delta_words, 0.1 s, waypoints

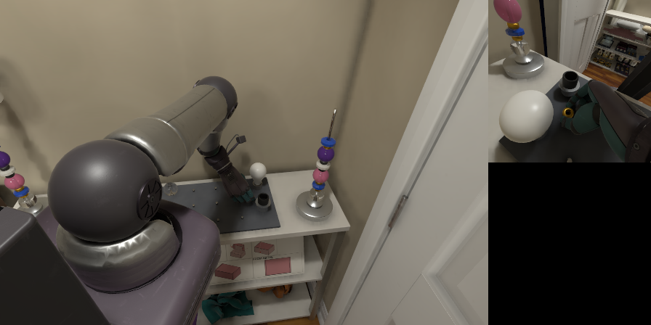R 24 742 714, 44 88 17, 36 0 -93, 9, tips 16 29 125, 15 63 126, 6 44 74, -10 40 65, -21 39 59. Base. Camera 765, 0 64 77, 100 0 0

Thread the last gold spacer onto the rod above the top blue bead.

R up 20 tipaway 0 close 9t500516495i502485495m500500498r500500497l501500497 B499500500
